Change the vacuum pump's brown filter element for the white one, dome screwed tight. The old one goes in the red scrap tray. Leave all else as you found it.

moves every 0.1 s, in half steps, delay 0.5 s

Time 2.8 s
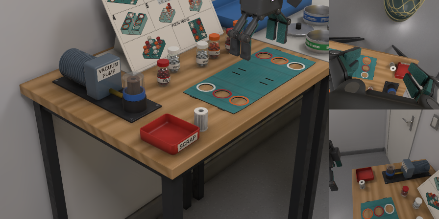C531 R549621519500600499426500433112e634491476

hold
R489500503500512500500
R473504511500530500495
R450510521500552500500
R429512529500574500496
R415514535501590501500
R409516538501600501497
R412516538501598501500e397554475
R416514537501592501500e430550514
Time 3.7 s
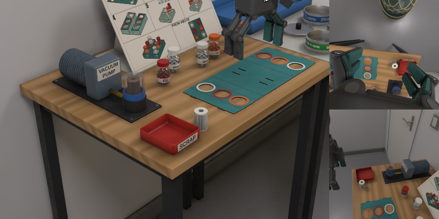C531 R545622521500600499416499446107e630492475

R422514537501586501496e449548531
R425514537501584501500e452548531
R423514532501584501496e453550533
R425512531501582501500e459552535
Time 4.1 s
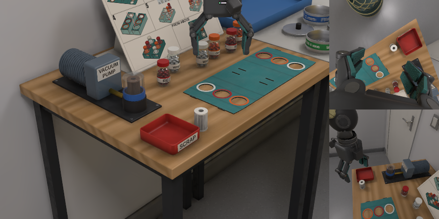C531 R526625529500600499401500513100e606500466

R426514532501582501500e453558527
R426514535501582501497e451562526
R425514534501582501500e448566520
R426516532501582501500e453570524
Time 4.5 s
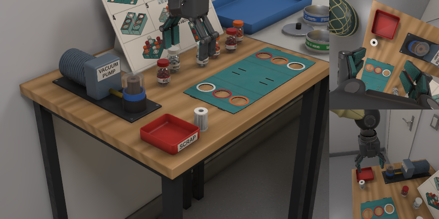C531 R509628537500600500431501572093e592511471

R433524528501574501500e456574524
R444534527501562501500
R464540515500540503500
R483538506500520503497
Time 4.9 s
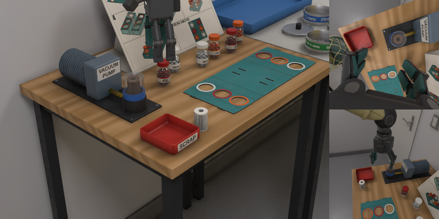C531 R492631544501600499487501599089e581525477

R499520504
hold
R500500500
hold
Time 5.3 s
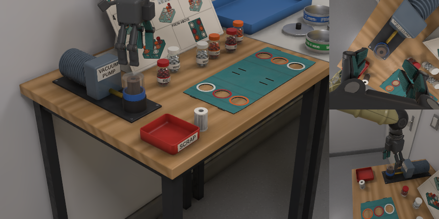C531 R478637551501600499538500592089e570541482

hold
hold
hold
R500516489
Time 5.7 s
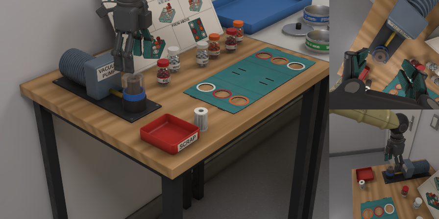C531 R477641551500600499543501590086e568545483

R499532480501500499490e500500497
R498546484e497510506
R500554494500500500487
R501554499
R500540500
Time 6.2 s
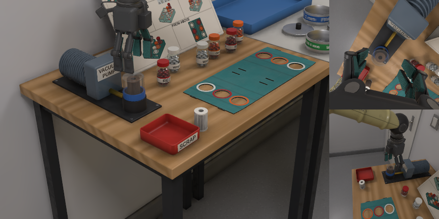C531 R477643550500600499543501590086e568546483

R499520499
hold
hold
R501498499501500501460
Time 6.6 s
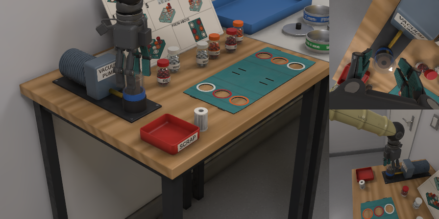C531 R477653548501600499543500590070e567548484

R501498499501500501460
R500500500500500500460
R500502500500500500460
R500502500500500500490
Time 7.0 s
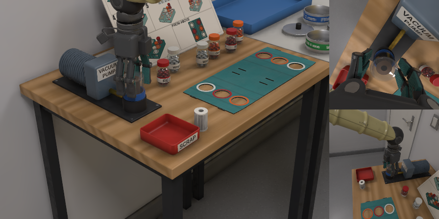C531 R477657548501600500543500590070e566550484

R500502500500500500490
R500502500500500500490
hold
hold
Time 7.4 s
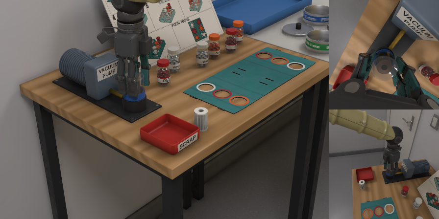C531 R477656548500600500543500590052e566550484

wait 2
R500502500500464500500
R500502500499428499500
R501502501499406499500
R500502500499394499500
R500502500499390499500e526502546
R500502500499390499500
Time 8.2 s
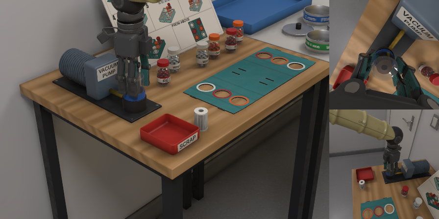C531 R477656548500600500534500594052e567549485

R501502499499392499500
R501502499499392499500
R501502499499390499500e525510543
R503502497499390499500
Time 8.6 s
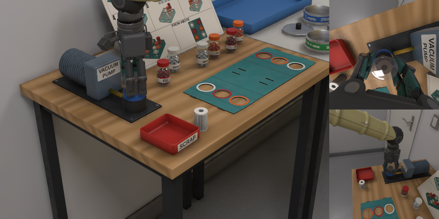C531 R477656548500600500468500595052e570549490

R503502497499392499500
R503502497500392497500e523518540
R503502497500390497500
R504502498498390496500
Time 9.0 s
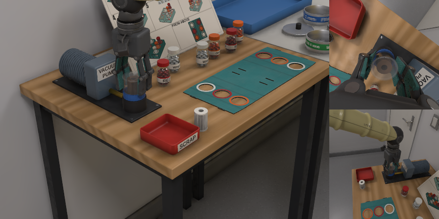C531 R477656548500600501405499531052e576550501

R504502498500392497500
R506502497501392496500
R507502498501390496500e517524532
R506502500501390496500
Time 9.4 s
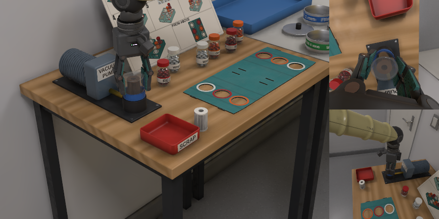C531 R476656548499600501413499450052e582553510

R506502500500392497500
R506502500501392499500
R506502500501390499500e515524528
R504502501501390499500
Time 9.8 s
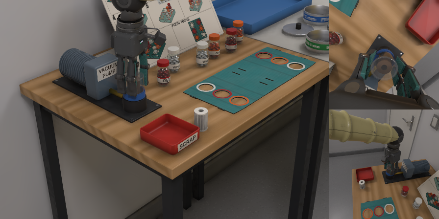C531 R476656548499600500469499405052e584556515

R504502501501394499500
R504502501501396499500e511524521
R504502501501396499500
R504502501501396499500
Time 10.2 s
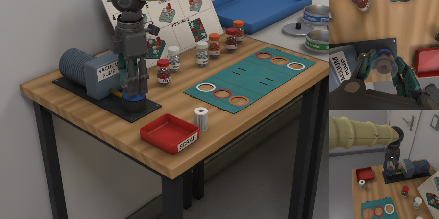C531 R476656548499600499549500413052e588561521

R504502501501396499500e509522517
R504502501501396499500
R503502503501396499500
R503502503501396499500e506524514
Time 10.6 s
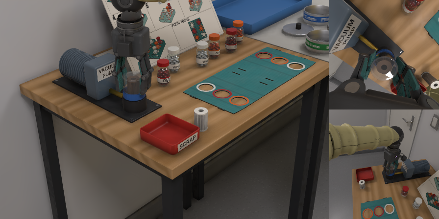C531 R476655548500600499597500476052e590566526

R501502501501404499500
R501502501501418499500
R501502501501444499500
R503502500501476499500
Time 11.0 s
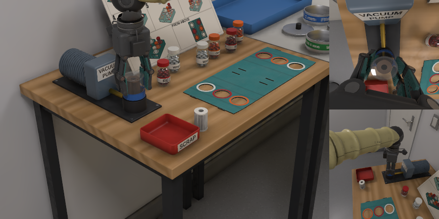C531 R476655548500600500585501552052e592571529

hold
hold
R503502500501500499515
hold
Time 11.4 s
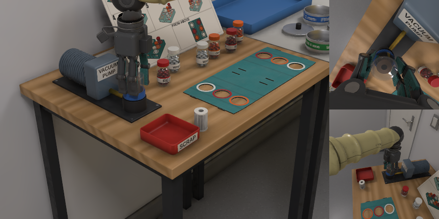C531 R477655548500600499534501594052e593575531

hold
hold
R499500499500508500500
R499500499500540500500e500496497
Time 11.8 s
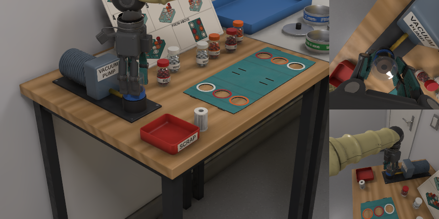C531 R477655548500600499529501596052e593575532

R500500500500572500500
R500498500500590500500
R499498499500600500500e497482489
R499498499501602501500
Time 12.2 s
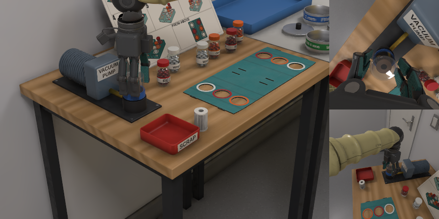C531 R477656548500600500531500595067e593575532

R501500501500602500500e494482489
R500498500500604500500
R500498500500604500500
R500498497500602500500e492480485
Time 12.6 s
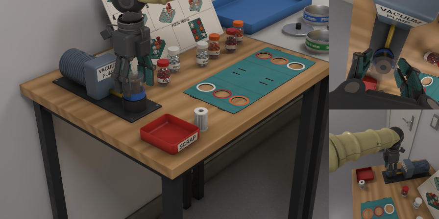C531 R477656548500600500576500565067e592572530

R500498500501602501500
R501500501500606500500
R500500500500608500500e489480479
R499498499500608500500
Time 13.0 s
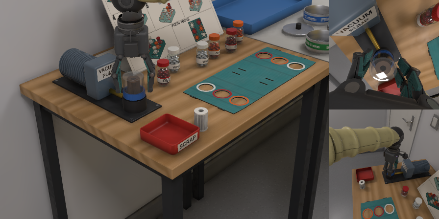C531 R477656548500600499598500481067e590567526

R500500500500608500500
R501500499500608500500e485480475
R501498499500608500500
R500498500501608501500
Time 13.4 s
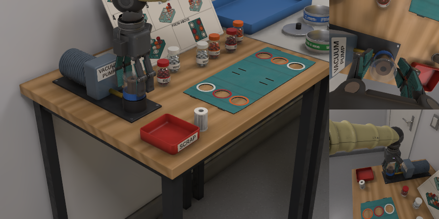C531 R477656548500600500554500416067e588562522

R499498499501608501500e483480471
R499498499500608500500
R500500500500608500500
R500500500500608500500
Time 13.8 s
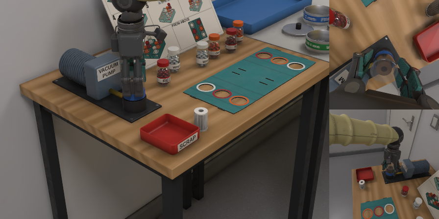C531 R477656548500600500484500401067e586559518

R501498499500608500500e481486468
R500500500500606500500
R500500500500608500500
R499500499501608501500
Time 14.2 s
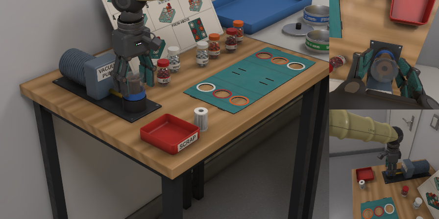C531 R477656548500600500416500445067e582554511

R499496499501608501500e482492464
R501498499500608500500
R501500501500608500500
R500500500501608501500
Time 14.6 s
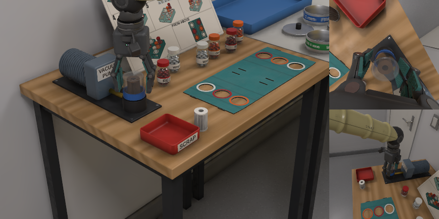C531 R477656548500600500403500525067e578551504

R499498499501606501500
R500498500500596500500e482502469
R500500500500582500460
R500502500500552500460
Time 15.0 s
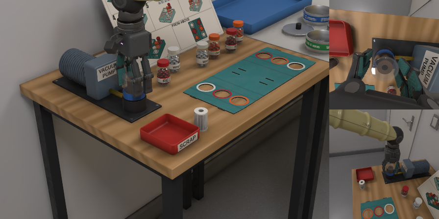C531 R477656548500600500463500593067e571549493

R500500497500520500460
R503500500500502500490
R503500500500498500490
R503500500500474500490
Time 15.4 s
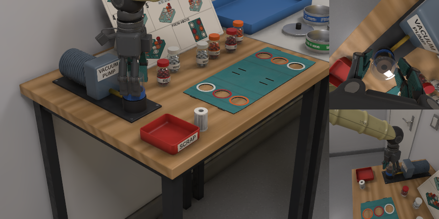C531 R477656548500600500528500596067e568550487

R503500500500440500500
R503500500500412500500
R503500500501398499500
R503500500501392499500e524500544
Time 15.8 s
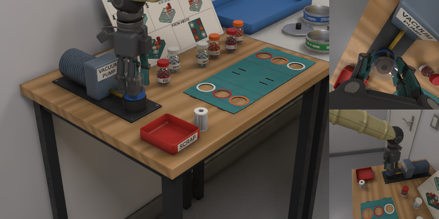C531 R477656548500600500543500590053e566550484

R503500500501388499500
R503500500500388500500
R503500500500390500500
R503500500500390500500
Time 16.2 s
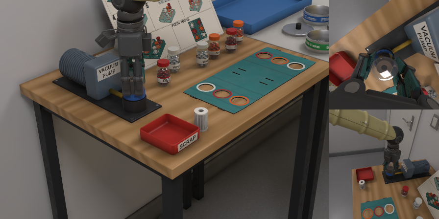C531 R477656548500600500485500599053e570549490

R503500500500388500500e524510542
R503500500500388497500
R503500500500390497500
R504500498500390497500e524516542
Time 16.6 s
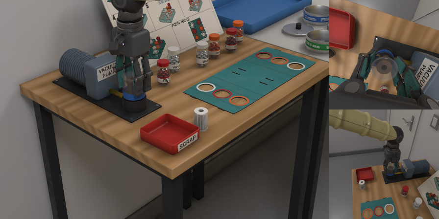C531 R477656548500600500423500564053e574549497

R504500498500388497500
R506500500500388497500
R504500498500390497500
R504500498500390497500
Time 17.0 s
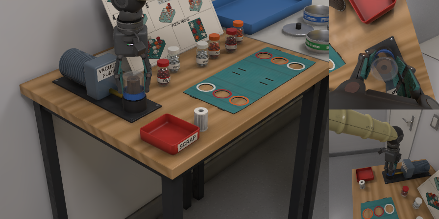C531 R476656548500600500403500476053e580552507

R504500501500390497500e517526532
R504500501501390496500
R504498501501388499500
R504498501501388499500e515524528
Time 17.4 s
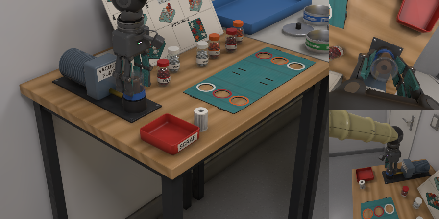C531 R476655548499600500444499417053e583555513

R504498501501390499500
R504498501501392499500
R504498501500392500500e512524522
R504498501500394500500
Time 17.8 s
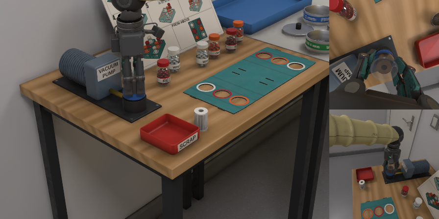C531 R476655548500600500523500403052e587559519

R504498501500394500500
R504498501500394500500e511524521
R503498500501394499500
R504498501500396500500
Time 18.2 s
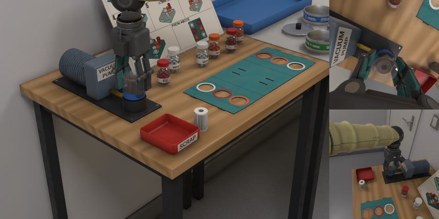C531 R476655548500600500587500451052e589564524

R503498500500394500500e508522515
R504498501501398499500
R504498501501412499500
R503498500501434499500e503516508
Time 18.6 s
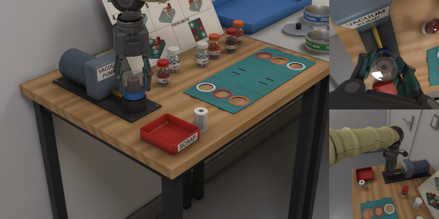C531 R476655548500600500596500528052e592569528

R503498500501466499500
hold
R503498500501496499500
hold
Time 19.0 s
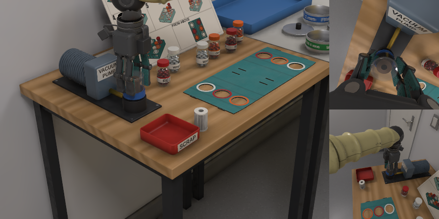C531 R476655548500600500550501587052e593573531

hold
R503498500501500499515
hold
hold
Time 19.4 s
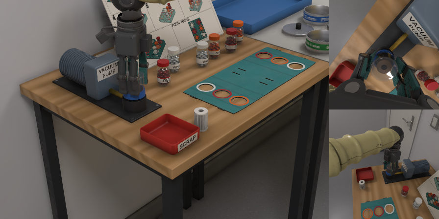C531 R476655548500600500530501595052e594575532

hold
R500500500500512500500
R500500500500544500500
R500498500500576500500
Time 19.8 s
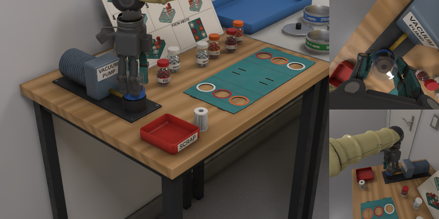C531 R477655548500600500530500596068e594575532

R500498497500594500500e497484492
R499498499500600500500
R500500500500602500500
R501500501501604501500e494480489
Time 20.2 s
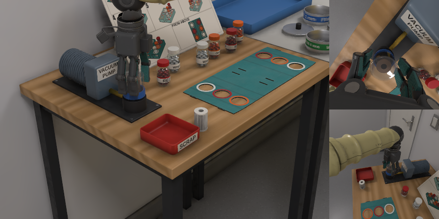C531 R477655548500600500538500593067e594575532

R500498500501604501500
R500498500500602500500
R501500499500602500500
R499500499501604501500e492480485
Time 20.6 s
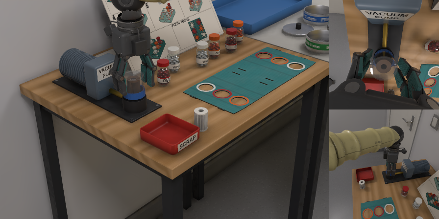C531 R477655548500600500593500536067e592570529

R500498500500606500500
R500500500499606501500
R499498499501606501500
R501498499500608500500e488480478
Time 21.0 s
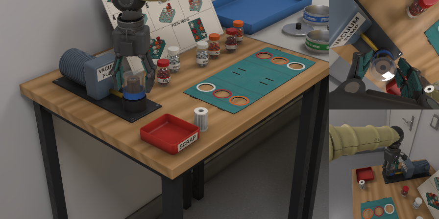C531 R477655548500600500591500459067e590565525

R501500499500608500500
R501500501500608500500
R500498500500608500500e485480472
R499498499500608500500
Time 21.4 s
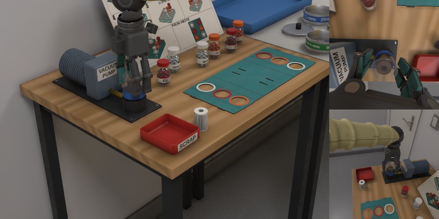C531 R477655548500600500542500409067e588562522

R500500500500608500500
R500500500501608501500
R499498499501608501500e483484468
R501498499500608500500
